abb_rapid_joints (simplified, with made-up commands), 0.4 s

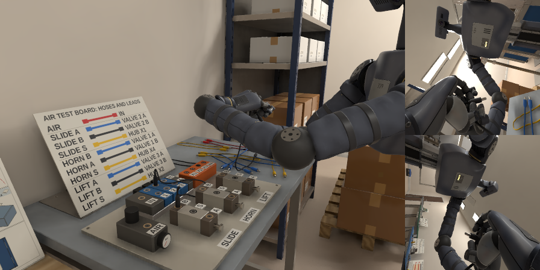R joints 35 16 -21 80 141 -101 -120, 441 -44 1051, -13 99 -6, -76 -6 64, 11, tips 17 29 106, 18 65 107, 6 43 71, -10 41 62, -22 40 57. L joints 66 14 -60 68 146 -94 -115, 448 -64 1058, -33 -78 -53, 80 7 -60, 1, tips 17 -35 106, 18 -56 109, 7 -45 63, -10 -42 57, -22 -42 51. Torso joints 677. Base. Camera 448 938 1251, 18 -95 -25, -98 -19 0
T_ROB_R: MoveAbsJ [34.8,16.2,-20.6,80.3,141.4,-100.8,-120.3], v10, fine, tool0;
T_ROB_R: g_MoveTo 10.7;
T_ROB_R: Set_thumb [17.1,28.5,106.3];
T_ROB_R: Set_index [17.7,65.2,107.4];
T_ROB_R: Set_middle [6.2,43.1,71.4];
T_ROB_R: Set_ring [-9.9,41.0,62.5];
T_ROB_R: Set_little [-21.6,39.5,56.6];
T_ROB_L: MoveAbsJ [66.3,13.8,-59.8,67.5,146.2,-94.4,-115.4], v10, fine, tool0;
T_ROB_L: g_MoveTo 0.6;
T_ROB_L: Set_thumb [17.5,-34.7,106.5];
T_ROB_L: Set_index [18.5,-55.6,108.5];
T_ROB_L: Set_middle [6.9,-44.9,63.3];
T_ROB_L: Set_ring [-10.3,-42.0,56.6];
T_ROB_L: Set_little [-21.8,-41.6,51.1];
Set_torso [677.1];
Set_base [0.0,0.0,0.0];

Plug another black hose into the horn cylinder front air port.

T_ROB_R: MoveAbsJ [36.0,18.3,-18.4,76.2,143.2,-105.6,-120.2], v100, fine, tool0;
T_ROB_R: g_MoveTo 14.6;
T_ROB_R: Set_thumb [17.0,26.1,106.3];
T_ROB_R: Set_index [16.8,67.9,107.3];
T_ROB_R: Set_middle [6.0,43.4,74.1];
T_ROB_R: Set_ring [-9.9,40.9,65.2];
T_ROB_R: Set_little [-21.4,39.6,58.3];
T_ROB_L: g_MoveTo 0.0;
T_ROB_L: Set_thumb [19.5,-52.2,96.5];
T_ROB_L: Set_index [22.5,-39.3,97.8];
T_ROB_L: Set_middle [6.9,-45.0,63.1];
T_ROB_L: Set_ring [-10.2,-42.9,55.7];
T_ROB_L: Set_little [-21.2,-40.9,51.6];
Set_base [0.0,-0.1,0.0];
